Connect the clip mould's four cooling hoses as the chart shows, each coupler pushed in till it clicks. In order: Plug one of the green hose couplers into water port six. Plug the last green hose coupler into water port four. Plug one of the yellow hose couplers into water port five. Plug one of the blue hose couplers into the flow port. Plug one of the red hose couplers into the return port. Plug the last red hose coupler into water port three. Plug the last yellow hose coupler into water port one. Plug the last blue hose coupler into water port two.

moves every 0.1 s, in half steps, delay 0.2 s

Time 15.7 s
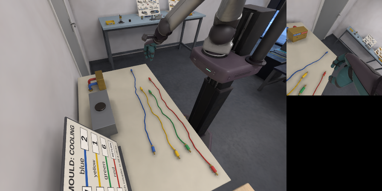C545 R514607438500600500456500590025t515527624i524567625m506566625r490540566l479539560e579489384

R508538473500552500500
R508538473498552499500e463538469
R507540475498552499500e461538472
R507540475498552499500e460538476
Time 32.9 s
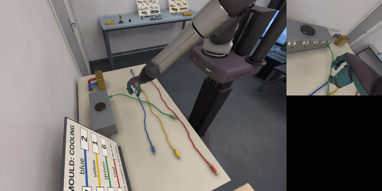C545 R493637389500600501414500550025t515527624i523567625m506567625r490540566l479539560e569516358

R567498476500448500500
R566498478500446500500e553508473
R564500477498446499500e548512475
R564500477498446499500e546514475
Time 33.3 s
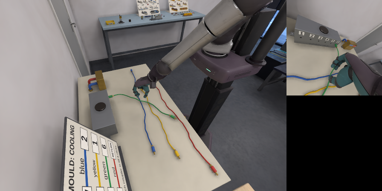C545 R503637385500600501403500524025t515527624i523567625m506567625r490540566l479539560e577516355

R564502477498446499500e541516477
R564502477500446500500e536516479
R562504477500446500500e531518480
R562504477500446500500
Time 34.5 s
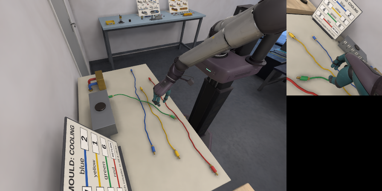C545 R531640373500600500419500442025t515527624i523567625m506567625r490540566l479539560e590525345

R548522482498456499500e505540482
R542526484500462500500
R532530489500472500500
R524532492500480500500
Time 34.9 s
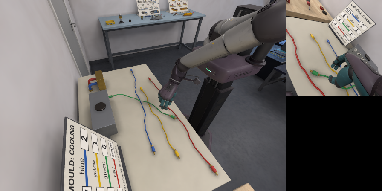C545 R539643370500600500435500424025t515527624i523567625m506567625r490540566l479539560e591531343

R516526498
hold
hold
hold
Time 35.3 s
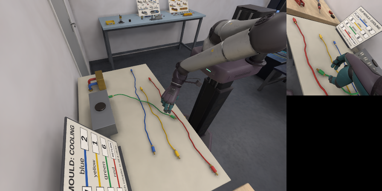C545 R542648369500600500442500418025t515527624i523567625m506567625r490540566l479539560e591536341

hold
R507512498500504500500
R514526497498506499500
R519540495498512499500e516536487
R521548495500514500500
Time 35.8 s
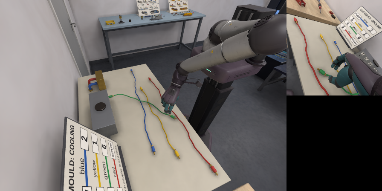C545 R542649368500600500442500419025t515527624i523567625m506567625r490540566l479539560e591537340

R516550498500512500500
R511546500
R506538502
R504530501
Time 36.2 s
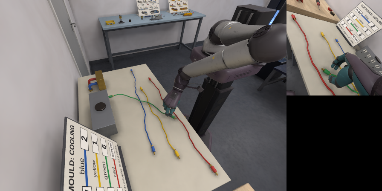C545 R545656367500600500437500423025t515527624i523567625m506567625r490540566l479539560e592544338

R501518503
hold
hold
hold
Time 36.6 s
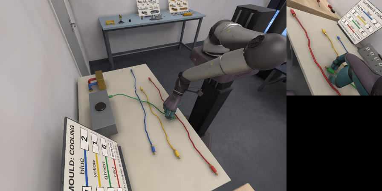C545 R545660367500600500436500423025t515527624i523567625m506567625r490540566l479539560e592547338

Rt500504500i500496500m500496500
hold
Rt500505500i500496500m500496500
Rt500505500i500496500m500496500
Rt500506499i500496500m500496500
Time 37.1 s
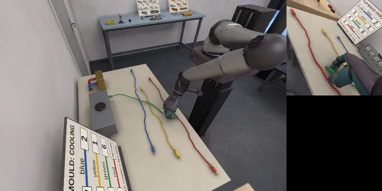C545 R546660367500600500436500423021t515528625i523564625m506564625r490540566l479539560e592547338

R500504500t500506499i500496500m500495500
Rt500506499i500496500m500495500
Rt500505500i500496500m500495500
Rt500501500i500501500m500495500
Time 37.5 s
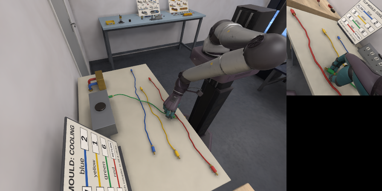C545 R546660367501600500436501423013t515531624i524559625m506559625r490540566l479539560e592547338

Rt500502500i500499500m500499500
Rt501511497i499494499m500495498r500500499l500500499
Rt502519494i498490497m499492496r500500497l501500497
Rt502525491i498488495m499490494
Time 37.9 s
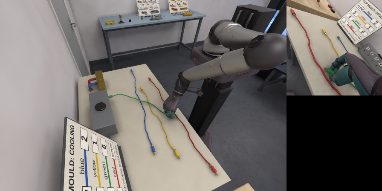C545 R545660367500600500436500423011t515531625i524558626m506556626r490540566l479539560e592547338

Rm499490495r500500497l501501497
R499494502i498489496r500500497l501501497
R497480503r500500497
R488462504499502502500r500500497l500500498e503466508
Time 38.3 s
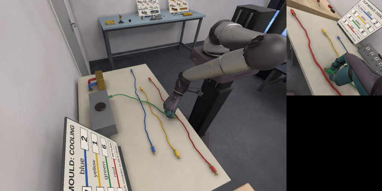C545 R546660367500600500436500423008t515533624i524557625m506555625r490540562l479539556e592547338

R476444508499504502500e499448513
R463438512500512500500r500501497l500500498e495438518
R454442514500524500500
R447452516500536500500
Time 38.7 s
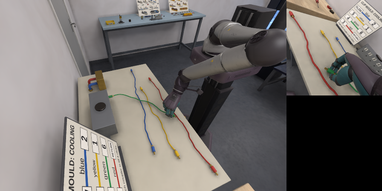C545 R543655367500600500435500424008t515533624i524557626m506555625r491540559l479540553e591541339

R445462520500544500500r499501499l500501499
R445470520500550500500
R447474520500552500500
R450480519500552500500r500502499l500501499e500462517
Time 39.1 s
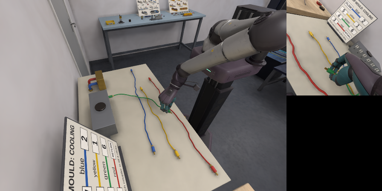C545 R535648370500600500423500437008t515533624i524557626m506555625r490541557l479540552e589531343

R452482518499552502500
R454486519499550502500
R455488517499552502500
R457490518500552500500
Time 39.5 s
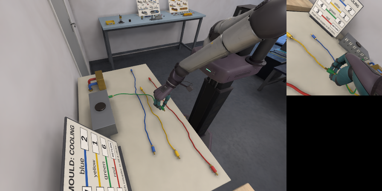C545 R527645372500600500408500460008t515533624i524557626m506555625r490543556l478541551e589525346

R457492518500552500500
R459492518500552500500
R461492519502550501500
R461494519502550501500
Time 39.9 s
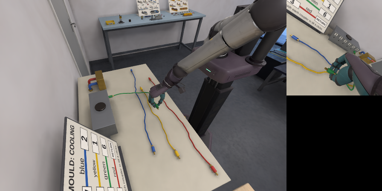C545 R520644375500600499401500487008t515533624i524557626m506555625r490543556l478542551e587522348

R462494520500550500500
R462496520500552500500
R462496520500552500500
R462496520500552500500
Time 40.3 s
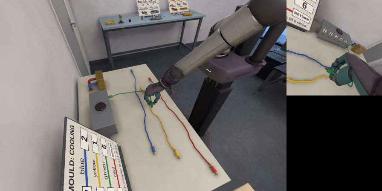C545 R514643377500600499401500514008t515533624i524557626m506555625r490543556l478542551e585520349

R464496521500552500500
R464498521500552500500
R466498521500550500500
R466500521500550500500
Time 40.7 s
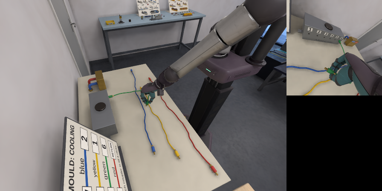C545 R508642380500600499409500541008t515533624i524557626m506555625r490543556l478542551e582520350

R466500521500550500500e473516498
R467500519500552500500e470520499
R466500521502552501500e468520500
R466500521502552501500e466524500
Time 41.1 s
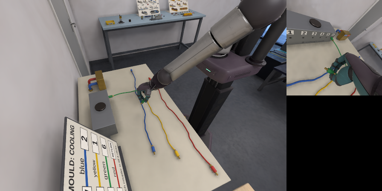C545 R503642383500600499423500564008t515533624i524557626m506555625r490543556l478542551e578523350

R466500521500550500500e463526501
R468502522500550500500
R469504520500548500500
R471504519501544498500
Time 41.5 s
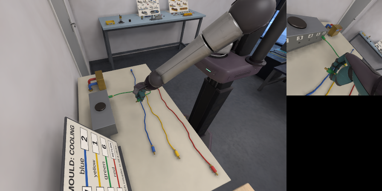C545 R497643386500600500443500582008t515533624i524557626m506555625r490543556l478542551e573527350

R472504517500540500500
R473506515500532500500
R472508513500522500500
R475508510498514499500
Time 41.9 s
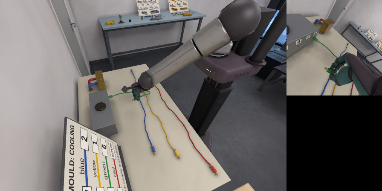C545 R493644388500600500464500593008t515533624i524557626m506555625r490543556l478542551e567531350

hold
hold
hold
hold
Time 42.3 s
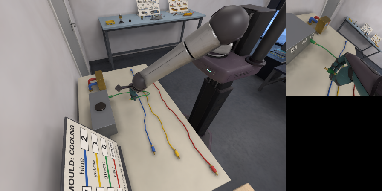C545 R489645390500600500472500596008t515533624i524557626m506555625r490543556l478542551e564533351

R486500497
R471502491500498500500
R454508485501498498500
R445514481503496499500
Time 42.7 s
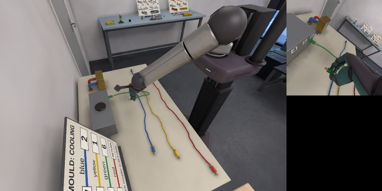C545 R487645389500600499472501596008t515533624i524557626m506555625r490543556l478542551e563534351

R436518478503496499500
R428520475501496498500
R428518475
R434514477
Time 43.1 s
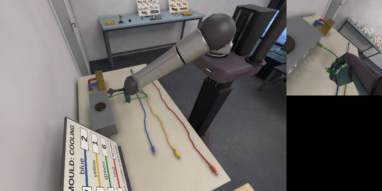C545 R478647385501600501470500595008t515533624i524557626m506555625r490543556l478542551e557540353

R443508480
R453504484
R462500488
R469498490
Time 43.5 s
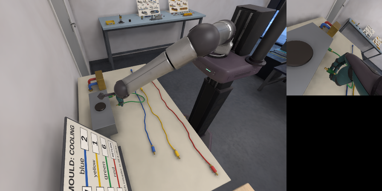C545 R468649382502600501469500595008t515533624i524557626m506555625r490543556l478542551e551546356

R475498493
R481498495
R484498496
R486498497
